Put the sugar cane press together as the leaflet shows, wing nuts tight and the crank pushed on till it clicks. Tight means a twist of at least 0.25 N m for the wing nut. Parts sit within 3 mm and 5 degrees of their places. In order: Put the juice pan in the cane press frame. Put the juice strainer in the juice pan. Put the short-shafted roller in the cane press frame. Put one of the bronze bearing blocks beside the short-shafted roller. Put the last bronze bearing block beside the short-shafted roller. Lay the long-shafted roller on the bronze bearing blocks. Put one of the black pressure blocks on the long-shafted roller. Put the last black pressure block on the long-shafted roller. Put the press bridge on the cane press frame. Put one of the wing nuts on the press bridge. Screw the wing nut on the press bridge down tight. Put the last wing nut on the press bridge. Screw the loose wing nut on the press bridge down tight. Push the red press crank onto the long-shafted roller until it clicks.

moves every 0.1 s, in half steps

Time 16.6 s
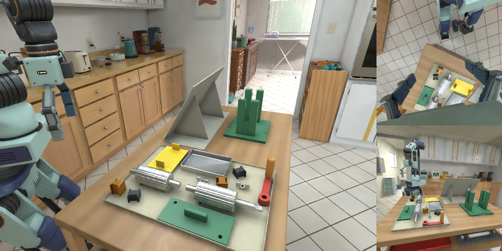C527 R418565377501600500474500597138e348461417

hold
B500501499
B501503497
B503506494
B505509491
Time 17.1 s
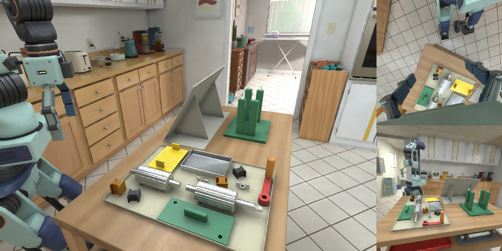C527 R418565377501600500475500597138e348461419

B506513489
B507516486
B508518483
B509520481
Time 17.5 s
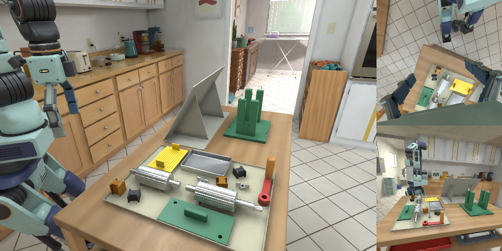C527 R417565381501600500479500598138e349461426

B511523478
B512526476
B513528474
B514530472
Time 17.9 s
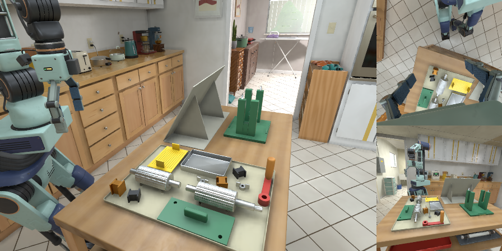C527 R417565388501600500486500599138e352461437

B515532470
B516534468
B516535467
B517536466
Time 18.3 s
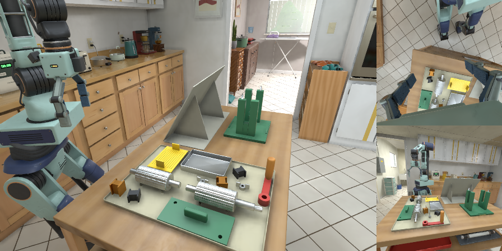C527 R417565395501600500494500600138e357461452

B518537465
B518537465
B519539464
B519539464
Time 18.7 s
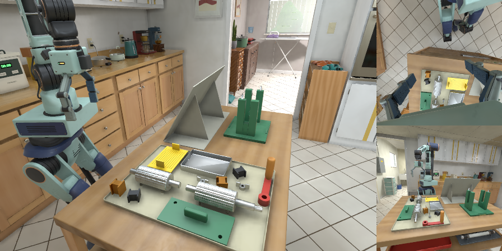C527 R418565405501600500505500600138e364461468

B518538464
B518538463
B518538464
B518537465
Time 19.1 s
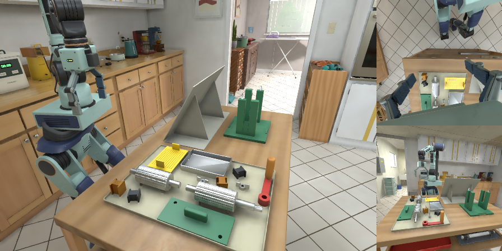C527 R420565416501600500518500598138e374461483

B517536466
B516535467
B516534468
B516532470
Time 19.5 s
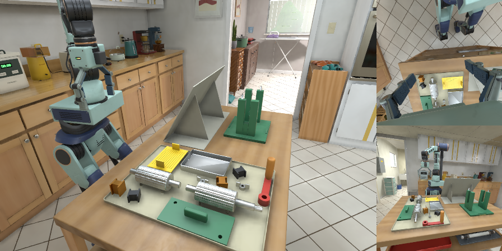C527 R423565425501600500528500596138e384461496

B515530472
B513529473
B512526476
B510523478
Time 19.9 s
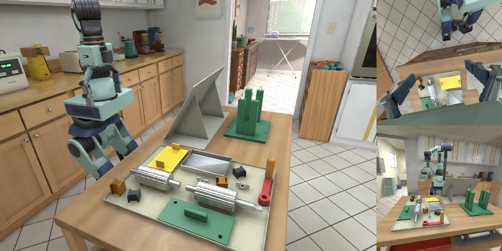C527 R426565432501600499535500594138e393461506

B509521480
B508518483
B508516486
B506513488
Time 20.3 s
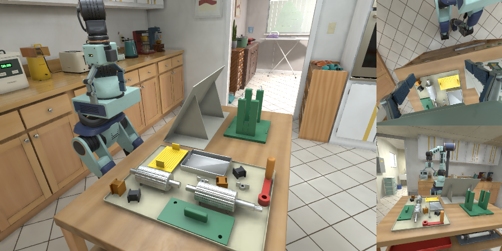C527 R429565436501600499540500592138e399461512

B504510491
B503506494
B502503497
hold
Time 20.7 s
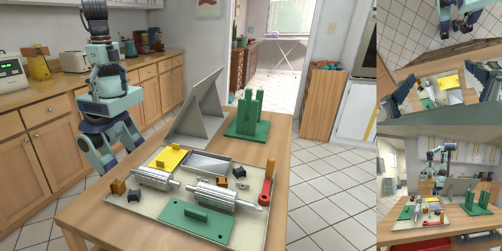C527 R429565437501600499542500591138e401461514

hold
hold
R512502497500500500460
R527504491500496500460
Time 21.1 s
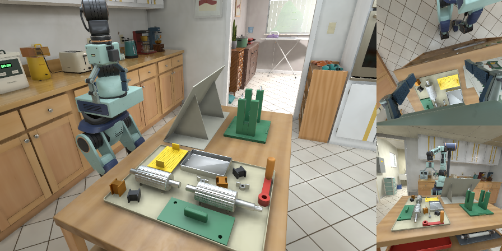C527 R430565437501600499542500591137e402461513

R549510483500486500460
R569518478500476500460
R576522474500462500460
R578524474500450500460
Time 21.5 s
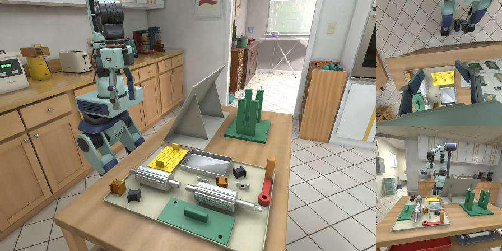C527 R444569433500600500525500597088e407462504

R575524477500444500460
R573526478499444498460
R572526476499444498460
R570526475499444498470
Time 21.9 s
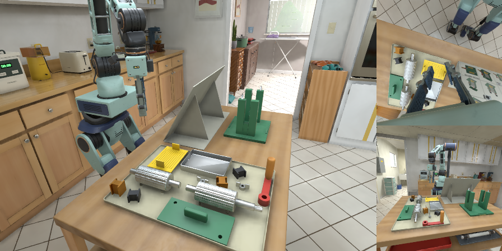C527 R460574428500600500483500598030e416465492

R572528476499444498500
R573530478499444498500
R569532478499444498500
R567534478499446498500
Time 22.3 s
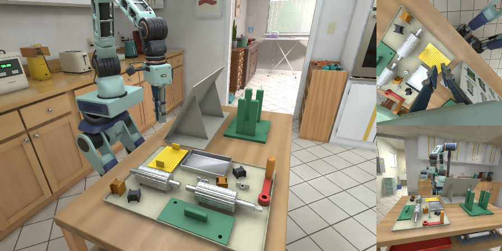C527 R476581422500600500443500582014e424471481

R569536478500444500500
R567540478498446501500
R563550480499452498500
R558556482499460498500
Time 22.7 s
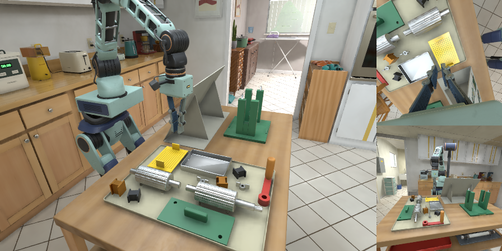C527 R491590418499600501415499553014e434480470

R539552485499476498500
R523542493499488498500
R507524497
R502512499
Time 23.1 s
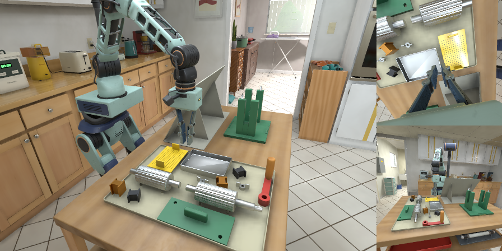C527 R496599416499600501409499542014e439486464

R500504500
R500502500
hold
hold
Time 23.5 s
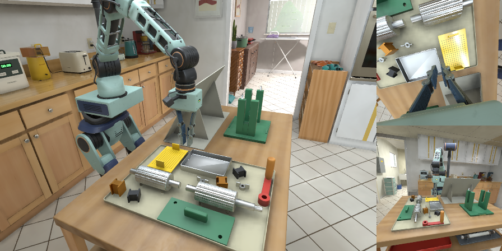C527 R496600416500600500409500542014e439486464

R500514500
R500530500
R500546500500502500500
R500556500
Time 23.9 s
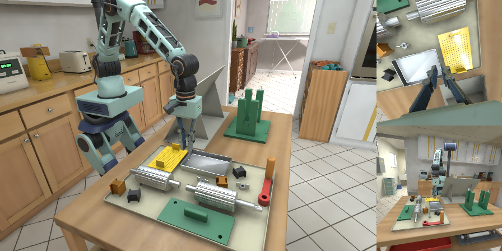C527 R497607416500600500410500543014e440488463

R500550500
R500538500
R500526500
R498522501
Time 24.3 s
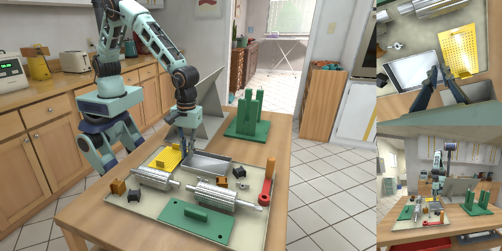C527 R497615416500600500410500543014e443492460

R500514500
hold
hold
R499500498499500498486
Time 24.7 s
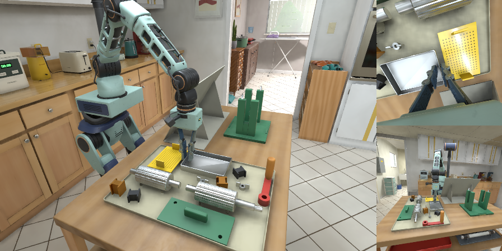C527 R497617416500600500410500543014e443493459

hold
hold
R501498502
hold
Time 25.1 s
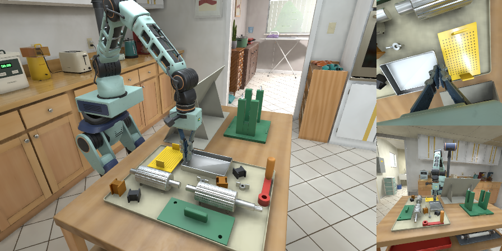C527 R497617416501600500410501543002e443492459

hold
hold
hold
R500488500
R500472500
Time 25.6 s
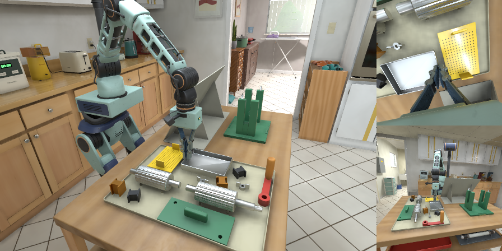C527 R497615416500600500410500543002e443492460

R502456499
R509446496
R528430488
R552418485
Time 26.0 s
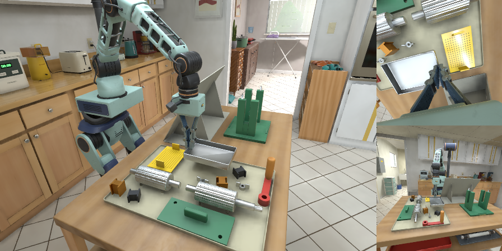C527 R499604414500600500410500543002e441489462

R573416489
R586416498
R589420516
R591422535
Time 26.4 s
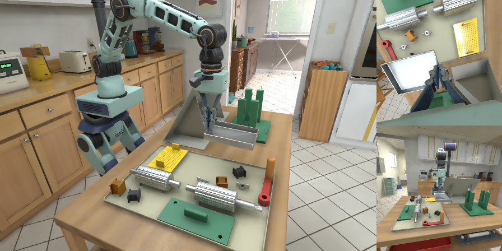C527 R519583416500600501410500543002e448492464

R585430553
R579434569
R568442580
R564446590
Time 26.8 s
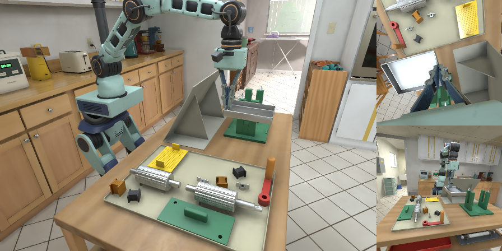C527 R534571429500600500410500543002e457494471

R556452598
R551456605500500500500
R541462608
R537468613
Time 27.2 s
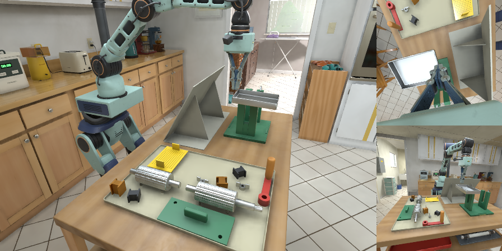C527 R546560455500600500410500543000e462493481

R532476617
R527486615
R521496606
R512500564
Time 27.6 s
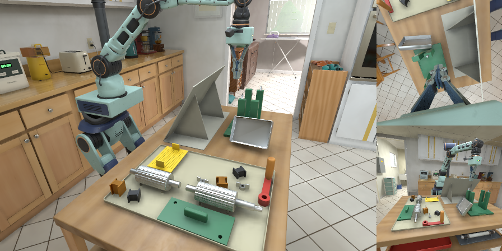C527 R551558476500600500410500543000e465490492

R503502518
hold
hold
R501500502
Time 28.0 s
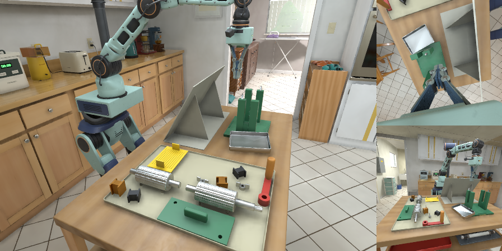C527 R551558479500600500410500543000e465490493

R500500500
R498502496
R496504484
R489510468500498500515
